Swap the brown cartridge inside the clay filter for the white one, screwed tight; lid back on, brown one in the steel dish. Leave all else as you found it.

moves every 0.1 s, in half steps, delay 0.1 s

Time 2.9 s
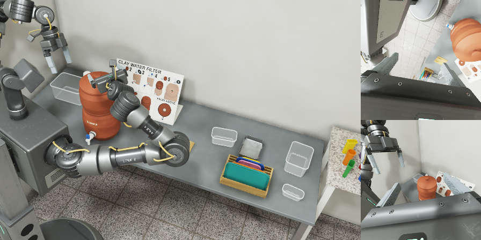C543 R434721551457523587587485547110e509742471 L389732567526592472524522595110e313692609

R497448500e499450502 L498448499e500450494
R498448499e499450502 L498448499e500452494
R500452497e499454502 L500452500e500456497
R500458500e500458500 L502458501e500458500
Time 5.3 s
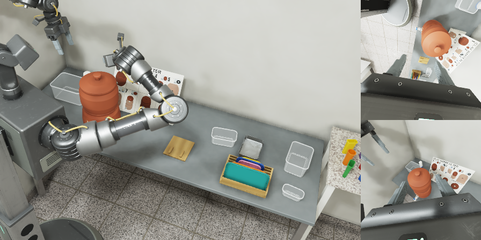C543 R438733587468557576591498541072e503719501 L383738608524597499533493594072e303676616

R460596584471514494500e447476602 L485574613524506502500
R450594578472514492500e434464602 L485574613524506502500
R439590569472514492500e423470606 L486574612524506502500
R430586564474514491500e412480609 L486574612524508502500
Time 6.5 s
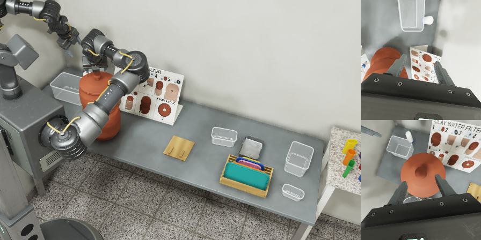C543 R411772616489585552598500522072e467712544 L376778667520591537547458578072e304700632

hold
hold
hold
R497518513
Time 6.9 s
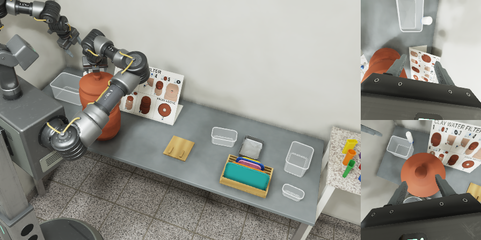C543 R411772616488585552598500522072e467712544 L376778667520591537547458578072e304700633

R495538525
R493552530
R493554533
R493548530
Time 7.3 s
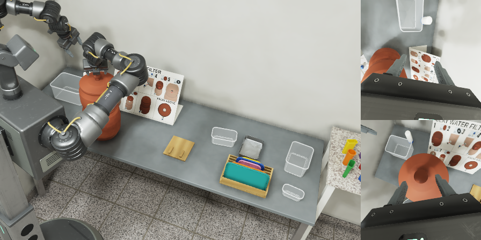C543 R410781622488585552598500522072e465719548 L376778667520591537547458578072e304700633

R495538522
R497520510
hold
R500498500
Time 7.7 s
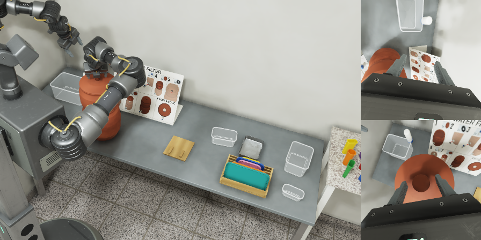C543 R409786625488585552598500522072e463722550 L376778667520591537547458578072e304700633

hold
hold
R500500500500500500460
R500500500500500500460
R501500498500500500460
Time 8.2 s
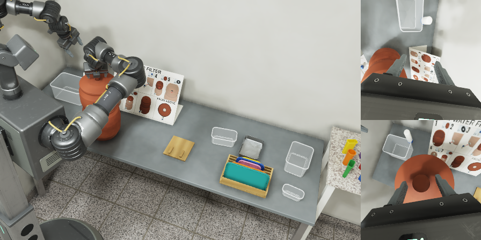C543 R409786625488585552598500522070e463722550 L376778667520591537547458578072e304700633

R500500497500500500460
R498500499500500500460
R498498499500500500490
R500488500500500500490
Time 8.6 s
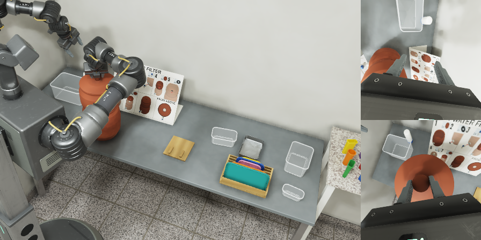C543 R409786625488585552598500522042e463722550 L376778667520591537547458578072e304700633

R500470500500500500490
R503456497500502500500 L506498490499502502500
R511456491500504500500 L516498475496506507500
R534460476500508500500 L533498455492514512500
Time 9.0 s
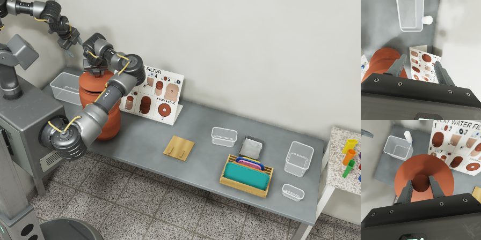C543 R410780625489585551598500521042e463718549 L377778665519592536549460577072e306700632

R563472459500514500500 L550496435487520515500
R590484443500518500500 L563496420484524518500
R607492433499522502500e571470435 L571496411483528520500
R612496427499524502500e572466425 L572496406482530519500
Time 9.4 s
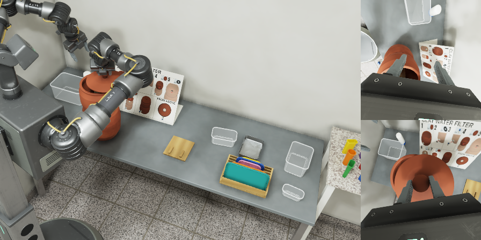C543 R426776615495585552600500509042e475714539 L389777651512596523566475571072e322696630

R613498426498526499500e570476421 L572494403479532519500
R610498426498526499500e566488419 L565494408479530516500
R612496430500526500500e558478413 L561494416480528514500
R609496430501524498500e555482410 L552496429482524511500
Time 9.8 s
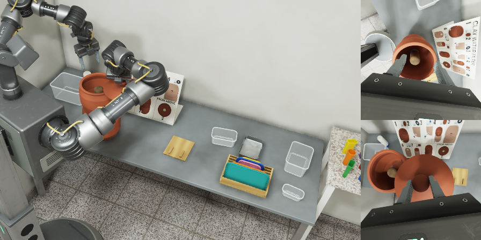C543 R450776600505586551599500490042e489709522 L403776631503600507582493557072e341693624

R605496432501524498500e551496415 L541496446486520507500
R589498442501522498500e544506427 L524496465492512504500
R566496456503516500500e529502441 L510498485
R539496473501510498500
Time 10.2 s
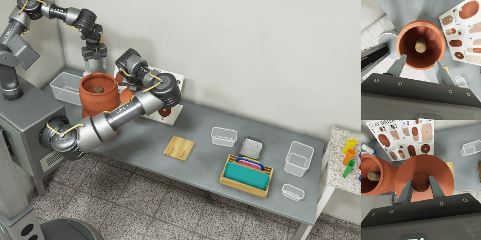C543 R469776587513585551597500475042e498709506 L410776623500600500587500549072e349693620

R515496489 L496500502
R501496498
hold
hold
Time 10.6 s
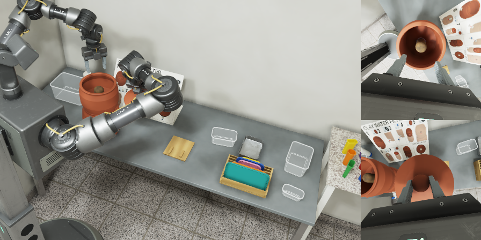C543 R471776586515585551596500473042e499709504 L410776624500600500587500549072e348693620

hold
hold
hold
L497498500
hold
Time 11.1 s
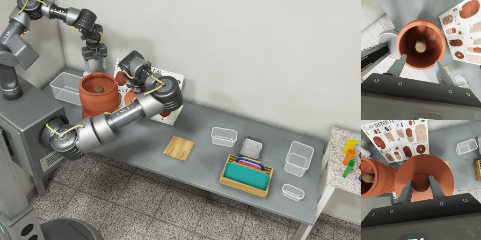C543 R472776586514585551596500473042e499709504 L410776624500600500587500549072e348693620

hold
hold
L498518499
R497496497 L498538499
L499564502
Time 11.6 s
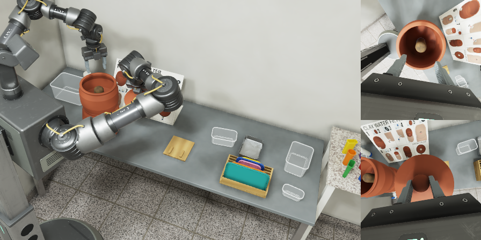C543 R472776586514585551596500473042e499709504 L410777623500600500587500549072e348693621

L497582503
L499598502
L497604500
L498596499e517556517
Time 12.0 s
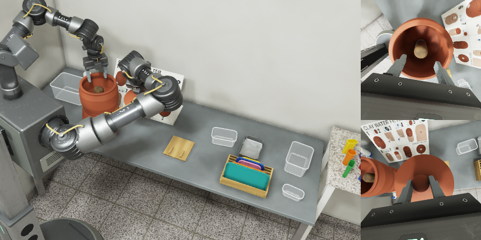C543 R471776586514585551596500473042e499709504 L410796624500600500587500549072e352707627

L498580499
L498562499
L498548499
L500526500
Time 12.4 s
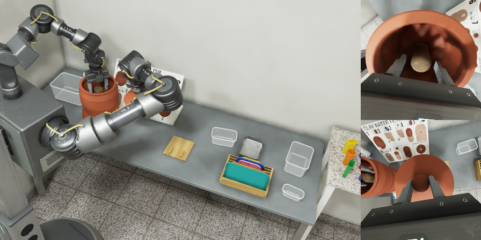C543 R471776586514585551596500473042e499709504 L409812624500600500587500549072e354716629

hold
hold
hold
L498498499500500500460
L498498499500500500460
